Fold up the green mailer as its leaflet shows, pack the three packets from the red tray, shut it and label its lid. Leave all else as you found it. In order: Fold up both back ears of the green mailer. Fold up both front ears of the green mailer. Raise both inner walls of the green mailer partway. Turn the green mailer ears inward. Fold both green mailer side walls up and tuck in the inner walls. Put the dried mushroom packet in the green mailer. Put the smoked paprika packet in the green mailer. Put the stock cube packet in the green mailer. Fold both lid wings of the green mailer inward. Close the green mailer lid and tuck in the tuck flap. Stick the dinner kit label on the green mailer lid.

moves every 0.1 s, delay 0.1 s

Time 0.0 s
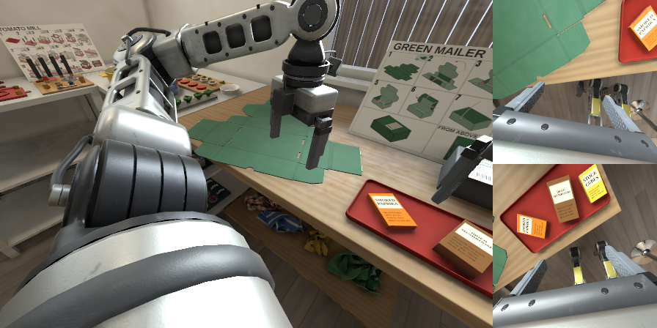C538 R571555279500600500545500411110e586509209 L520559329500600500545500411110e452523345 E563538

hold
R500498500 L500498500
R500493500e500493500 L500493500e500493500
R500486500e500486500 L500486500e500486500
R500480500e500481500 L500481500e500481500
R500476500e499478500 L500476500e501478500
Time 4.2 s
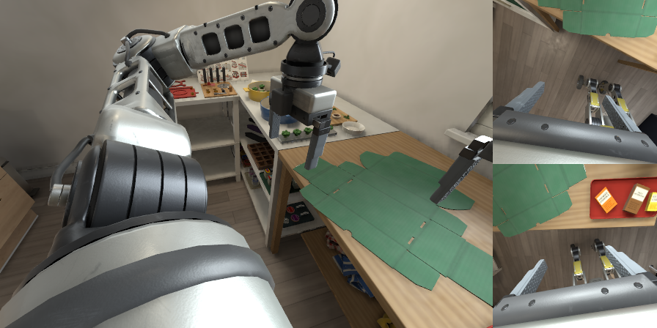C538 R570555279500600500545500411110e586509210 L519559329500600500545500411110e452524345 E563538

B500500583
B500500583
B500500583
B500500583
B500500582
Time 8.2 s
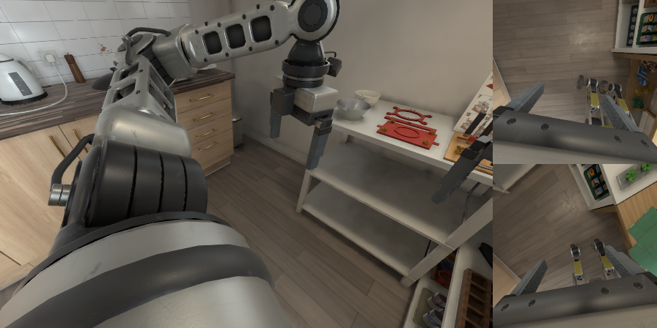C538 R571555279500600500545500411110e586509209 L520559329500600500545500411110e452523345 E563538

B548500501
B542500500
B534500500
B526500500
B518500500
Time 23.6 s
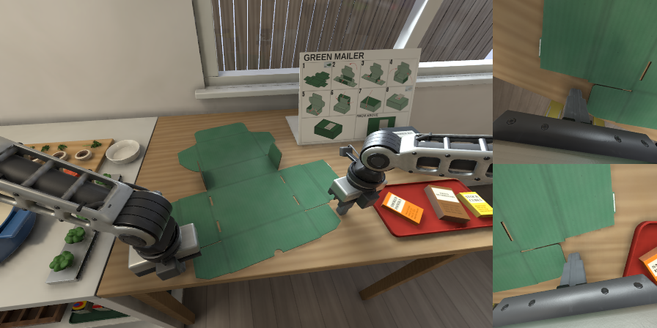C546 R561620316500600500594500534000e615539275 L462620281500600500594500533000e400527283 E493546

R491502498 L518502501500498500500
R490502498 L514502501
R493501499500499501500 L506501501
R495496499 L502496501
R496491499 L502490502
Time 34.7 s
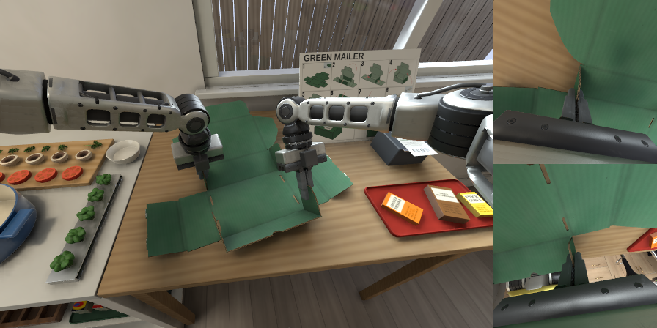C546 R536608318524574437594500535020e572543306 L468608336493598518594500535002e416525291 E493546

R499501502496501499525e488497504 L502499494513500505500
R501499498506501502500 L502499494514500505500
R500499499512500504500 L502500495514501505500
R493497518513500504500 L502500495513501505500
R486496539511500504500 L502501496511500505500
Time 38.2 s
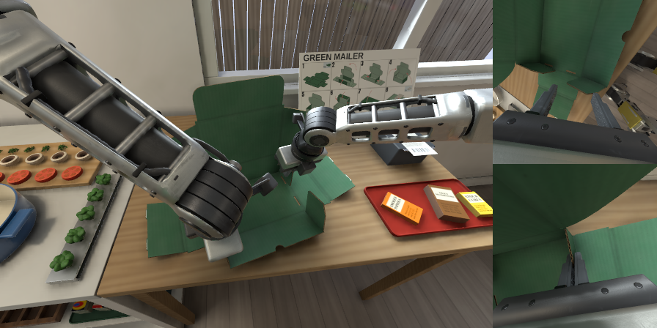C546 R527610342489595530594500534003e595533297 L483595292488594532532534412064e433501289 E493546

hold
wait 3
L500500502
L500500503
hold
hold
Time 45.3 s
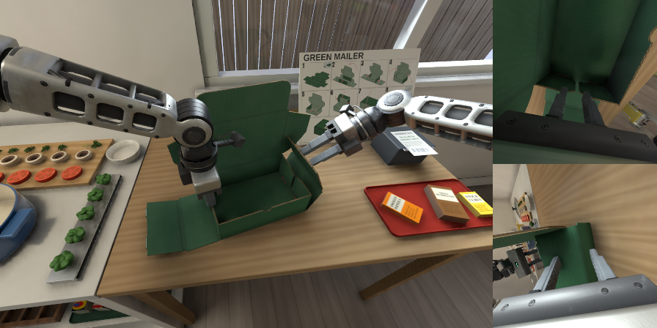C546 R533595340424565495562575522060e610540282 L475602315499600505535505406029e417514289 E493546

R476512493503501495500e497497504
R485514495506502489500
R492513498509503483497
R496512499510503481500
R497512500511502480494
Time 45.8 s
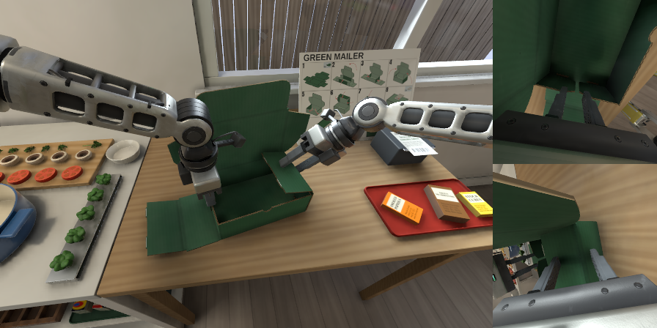C546 R526600337440580508578556528057e608535285 L475602315499600505535505406029e417514289 E493546

R498512500511501478500
R499512500512502476497
R499513501513502477500
R500515502512501479500e477492519
R502516503510501484497e479497516
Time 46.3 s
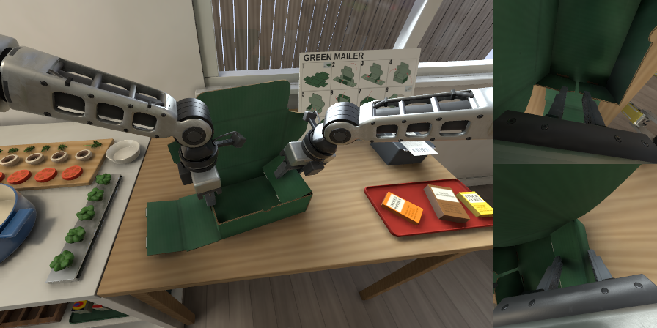C546 R525606336477593529593512534049e598528294 L475602315499600505535505406029e417513289 E493546

R503516503507501489491e485503511
R504516503504500494500e492506506
R506516503501500498489e498505502
R507511503e502503499
R508510503499500499485e501505499
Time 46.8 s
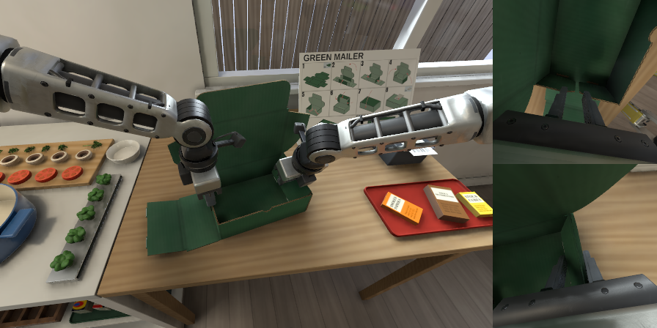C546 R527614337486592536594501534031e595531297 L475603315499600505535505406029e417514290 E493546

R507509503
R503507502499500500490
R503507502499500500491
R501507501499500500493
R500512501499500499494
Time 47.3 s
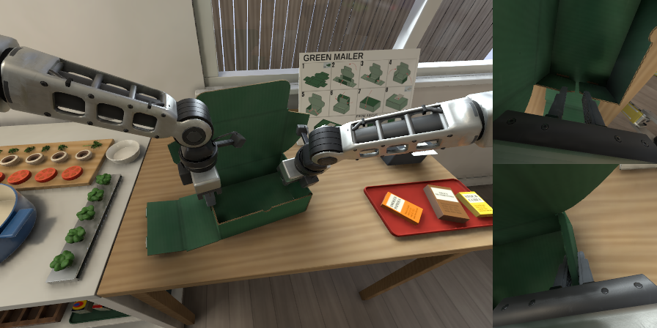C546 R528615338487592536594500534011e596531296 L475602315499600505535505406029e417514290 E493546

R500517501499500500497
R499520500499500500500
R499520500
R499520500
hold
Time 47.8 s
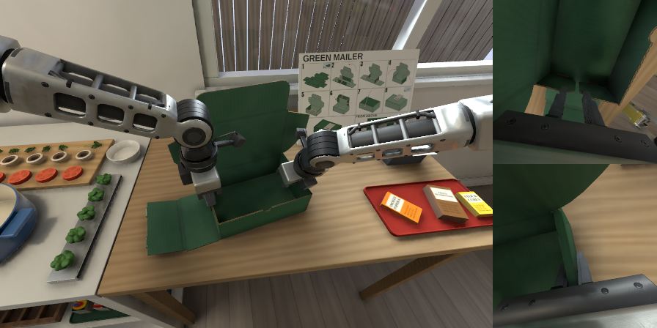C545 R529618339488593536594499534010e595533297 L475602316499600506535506406029e417514290 E493546

hold
hold
R499512501
R499507501
R498506501
R498506501
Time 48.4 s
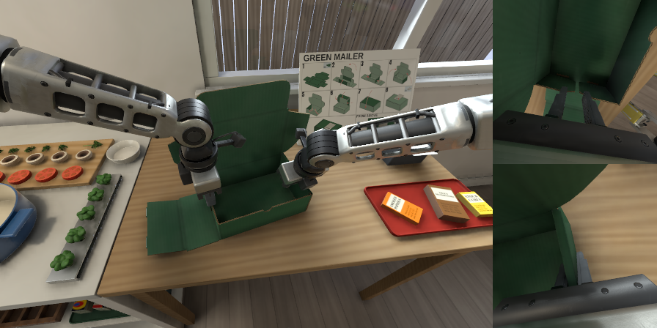C546 R529617338489593534594499533010e595532297 L475602315499600505535505406029e417514290 E493546

hold
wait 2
R498506500 L495489496499495499471
R499506499501500501500 L490470492499489497500
L483471493501479494500e473481481
L477486493501470493500e471487480
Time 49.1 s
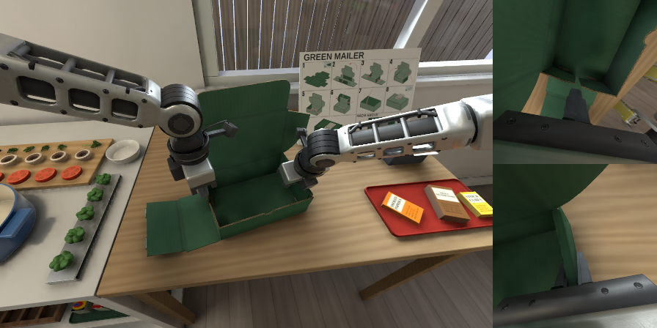C546 R529617337488593534594500533010e595532296 L471593312502600506551504414000e409508284 E493546

L475495494501466493500
L474498495502465492500
L474499495502465492500
L474499495502466492500
L474500496501466493500e469512474
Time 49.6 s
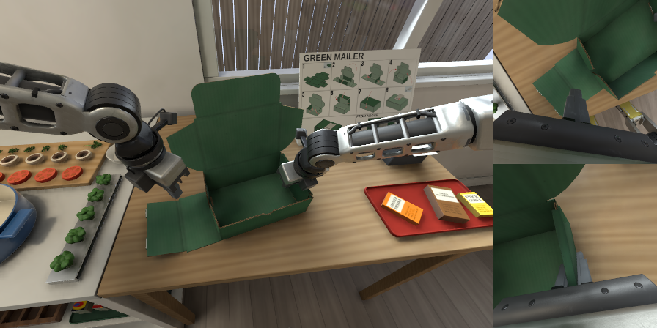C546 R529618337488593534594500533009e595532296 L458592309511599513590496457000e396507274 E493546

L473500496501465493500e469515472
L472500495502465492500e470520469
L471503495502466492500
L468516493502472491500e472528462
L467528492502480491500e475534459
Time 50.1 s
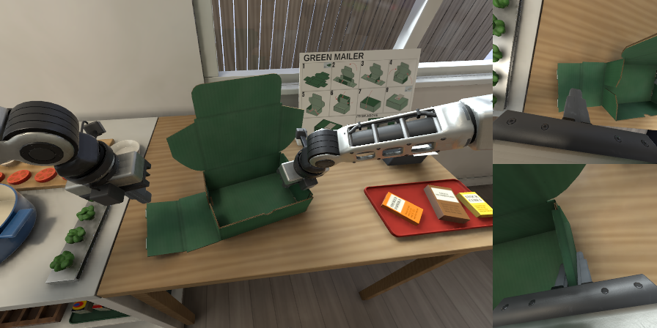C546 R529618337488593534594500533009e595532296 L440594306515596526595479523000e376519253 E493546

Re500503500 L472538492502489492500e482533465
L482544494502496493500e489530476
L492544498502500494500e496521492
L501539501502501494500e502514504
L512524504504500489500
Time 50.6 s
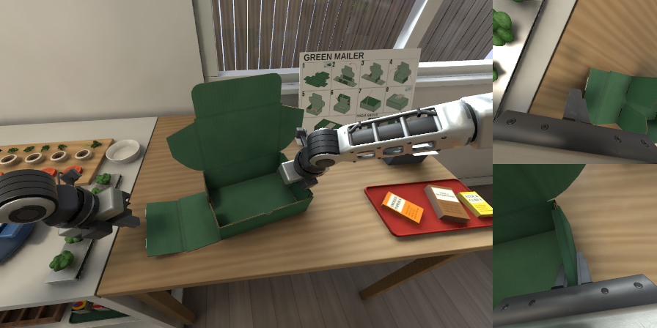C546 R529617337488593534594500533009e595532296 L432615303525592531589465531000e371532243 E493546

L518507506506500483500
L521486508506500483500
L522470509505500485500
L522465508505500487500
L519469507504500489520
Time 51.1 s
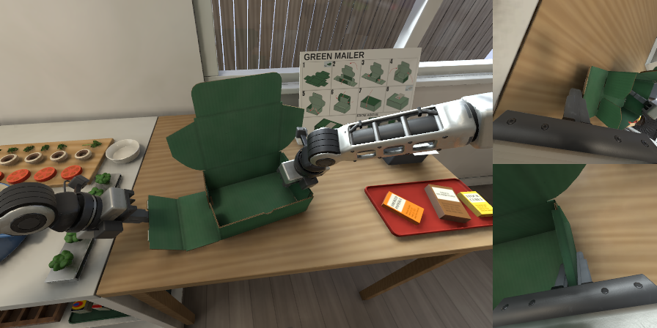C546 R529617337488593534594500533009e595532296 L443607307549577540574439526000e370533240 E493546

L522472508504500490500
L527474510504500489535
L534479513503500491500e507496520
L539484514502500493516
L541491515
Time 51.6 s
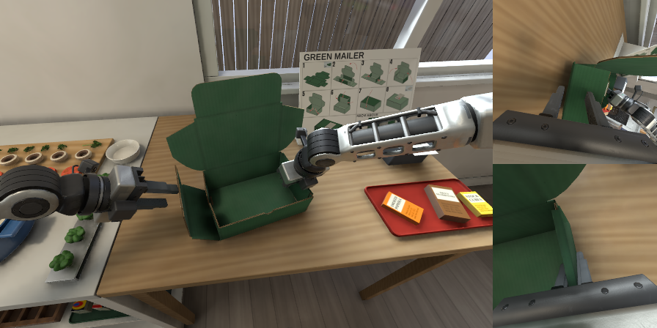C546 R529617337488593534594500533009e595532296 L459594313562565544563425522056e372533247 E493546

L539498514500500499504
L535507512500499502500
L529514510499499506500
L518515507498498513500
L508513504497497519497e523495531
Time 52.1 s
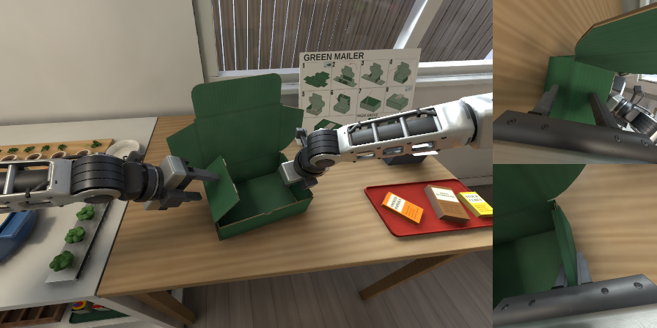C546 R529617337488593534594500533009e595532296 L476598319555571544569432524060e383539266 E493546

L504512502496497522500e527487533
L503512502496498523492
L502512501495498525500
L500513501494498527496
L500514501495499526500
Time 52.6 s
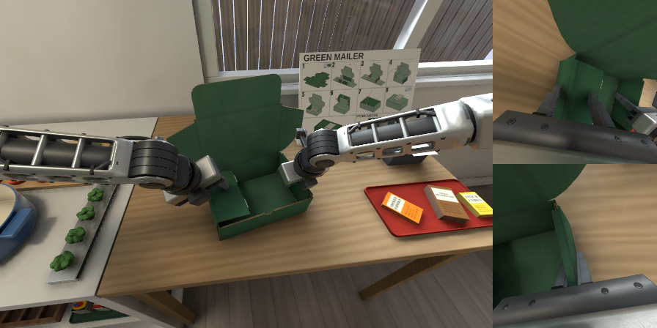C546 R529617337488593534594500533009e595532297 L478604320516590540590470532048e402533284 E493546

L500515500496499524500e546492524
L498516500497499519500
L497517500498500513490
L495516498499500507492
L494514498500500502490
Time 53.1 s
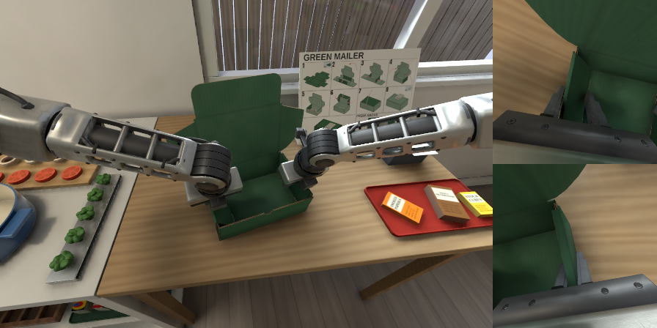C546 R529617337488593534594500533009e595532296 L477611319488593536594500533040e418533292 E493546

L493511498
L492508498499500500485
L494507499
L496505500500500500481
L497505500
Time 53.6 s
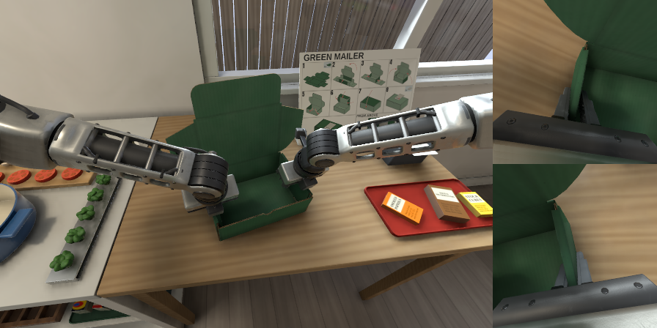C546 R529617337488593534594500533009e595532297 L474615318487593536594500534009e416534291 E493546

L501506501
L501511501
L501516501499501500497
L501521501
L501522501
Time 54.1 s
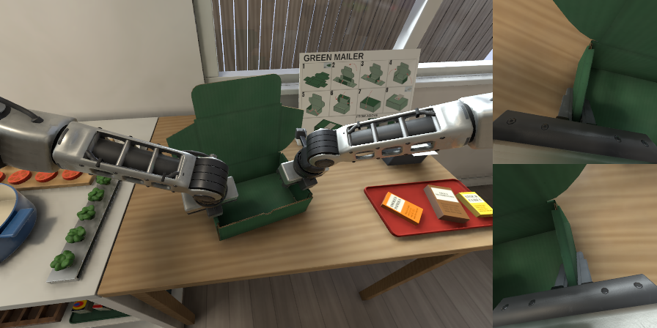C546 R529617338488593534594500533009e594532297 L474617319486592536594500534009e417536292 E493546

L501520501499501499507
hold
hold
L500515502
L500510502e504503501
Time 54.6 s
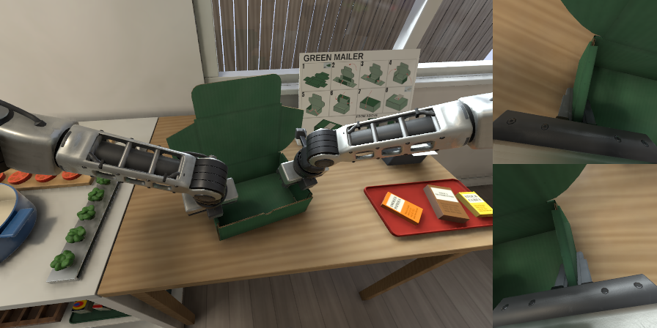C546 R529617338488593534594500533009e594532297 L474618318487593534594500534009e416537292 E493546

L500505502e503499501
L500504502
hold
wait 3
R494499504502503501495 L491497514502505500490
R487493509502506501495 L482491526502508500500
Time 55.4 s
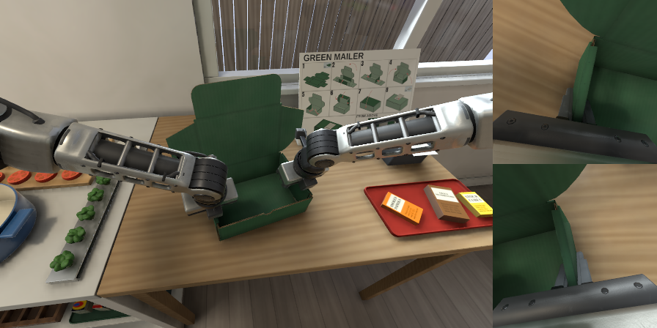C546 R528617337489593534594500533009e594532297 L474618318488593533594500534009e415535291 E493546

R481492513502508501495 L477491533502509500500
R480495513501509500500 L477495534501509500500
R479498514500510500500 L477498534500509500500e486495493
R480500513500509500500 L478500532500508500500e490496495
R488505508500505500500 L487505519501505500500e496499498
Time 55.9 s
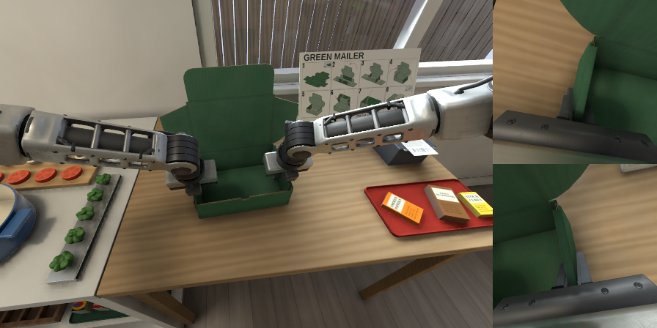C546 R518615344494593537599500515009e582533303 L461615335494593537599500515009e406532286 E493546

R496509503500501500513 L497509506501501500513
hold
R501500499498500500500 L500499499498500500500
R502485497491500499500e498487501 L499485496490499499500e500499501
R502468495483500497500e499488501 L500468494482499498500e501483500
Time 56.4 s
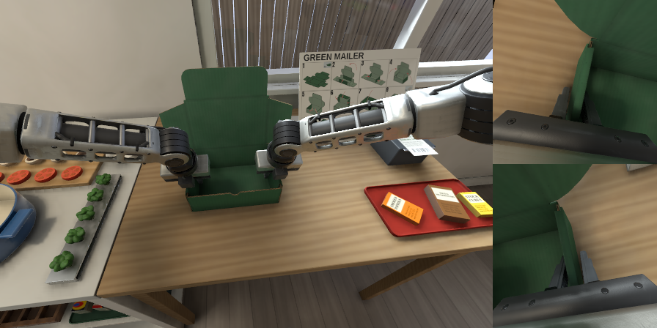C546 R517616345496594534599500512022e580532304 L459616338496594534599500512022e406532286 E493546

R501456493478500497500e493478502 L500457492478500498500e503485501
R500457492478500497497e487476503 L502456493479500499500e508482503
R492471494486500493500 L508473495484500503497e523484510
R487492495493500489500 L514492498491500509500
R489505498498500492500 L511506500496500507500
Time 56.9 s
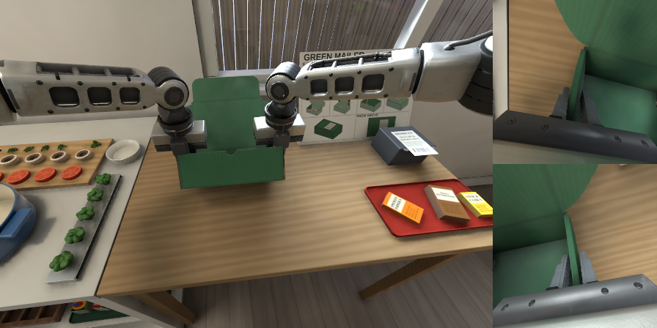C546 R516598342506600502599494512024e572524307 L461597336494600501599506512024e413524290 E493546

R488510498 L512511500499500503500
R488514497 L512514499
R489515497 L513515499
R488510498 L512512499
hold
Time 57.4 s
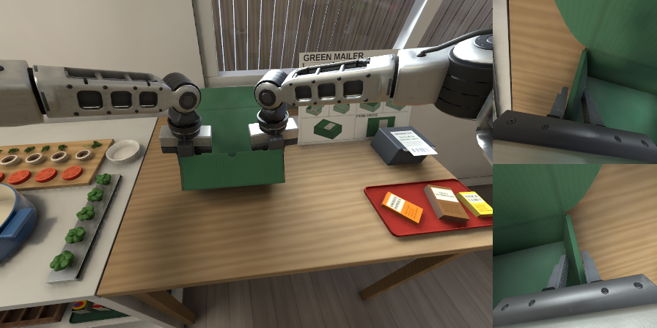C545 R516602342509600502599491512028e571527308 L461602336491600499599509513027e415526291 E493546

hold
L512511501
hold
hold
R490507499499500499500 L511507501500500501500
R491504500499500501500 L509504501500501499500
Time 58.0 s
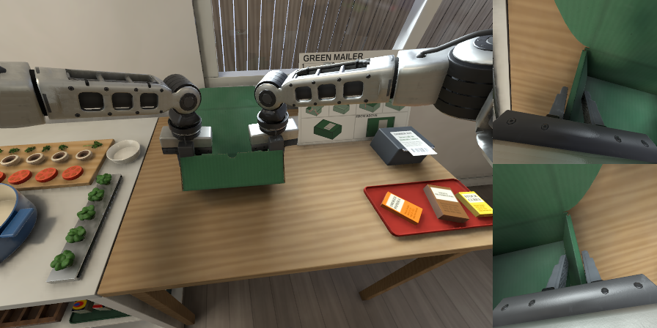C546 R516602342509600502599491512028e571527308 L461602336491600499599509513027e414527291 E493546

R495503500500501503490 L505502501500502497500
R499502500500501505490 L501501500501502495490
R501502500500501504490 L498501500502501496490
R503502501500501503491 L497501500502500497490
R502501501503501502493 L498501501504500499492
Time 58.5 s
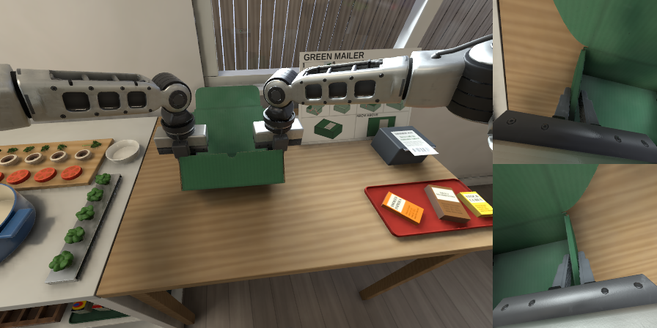C546 R517602342501600500599499511012e576528305 L460601335499600500599501510012e409527288 E493546

R501500501507500501495 L499500501507500501494
R500500501512500501495e507492497 L500500500512500502495
R500501501516500501500 L500502500516499502500
R500503501518499502500 L499504500518499502500e491492494
R500505502519499502500 L499505501519499502500e495493496
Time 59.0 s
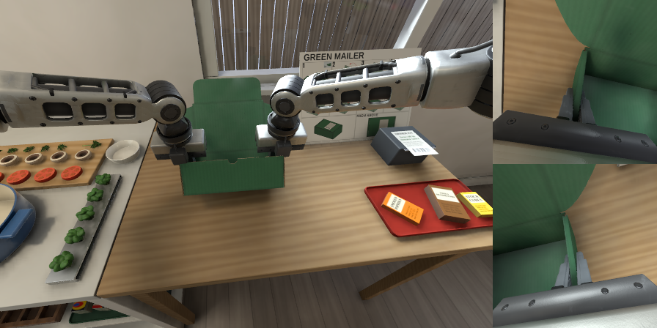C546 R517602342498598520599500511009e581525303 L460602336498598520599500511008e405524285 E493546

R500506503519499502500 L499507502519499502500e495499497
R500508503519499502500 L500508502519499502500
R499509503519499502500 L499510502519499502500
R499510504518499502500 L500510503518499502500
R499510504515499502500 L500510503515500502500
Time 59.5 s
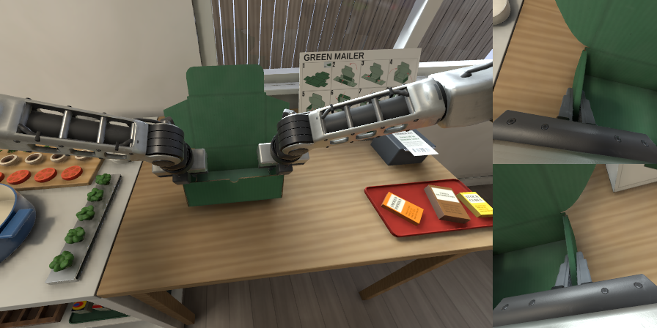C546 R517606344494584553599499512009e584530302 L459606336493584553599500512008e403528285 E493546

R500509503512500502500 L500509503513500502500
R500508503509500501500 L500508503509500501500
R499507502506499501500 L500507502506500501500
R499506501 L500506501
hold
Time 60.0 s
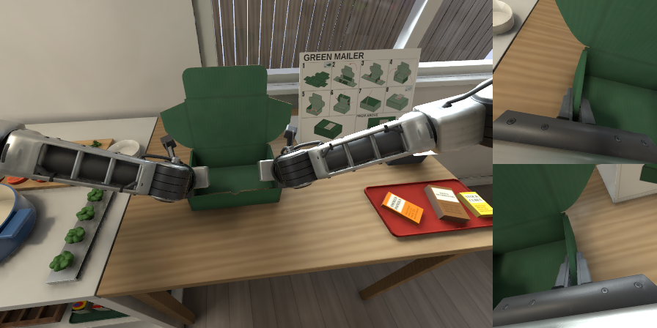C546 R516610345492572569599500512009e584536302 L459610338491572569599500512008e404534285 E493546

hold
hold
hold
R505502501500500492500e492495504 L495502501498500507500e508493506
R509501501500500486510e485491507 L491500502497500514510
R507502501500501487506 L493501502497499513506
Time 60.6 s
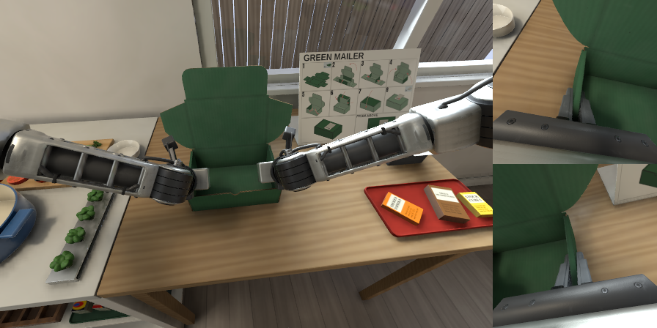C546 R517610345494572569599495513010e583535303 L459610338489572568599505511012e405533286 E493546

R502505501500502493500 L500504501499499507500
R499505501501502497500 L500507503502499503500
R501506502 L498510504504499503500
R501507502 L497512504505499503500
L497515505505499502500
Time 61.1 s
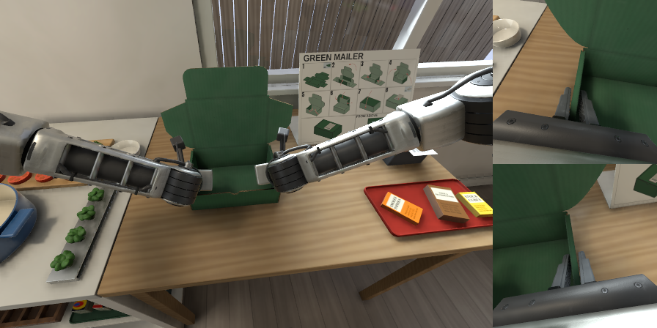C546 R517611346501571570598487512016e579535305 L459610340482568571598514512016e410533289 E493546

L497516505504499502497
L497516504503498502500
L497516504504498502496
L497516504504499502508
R501505502
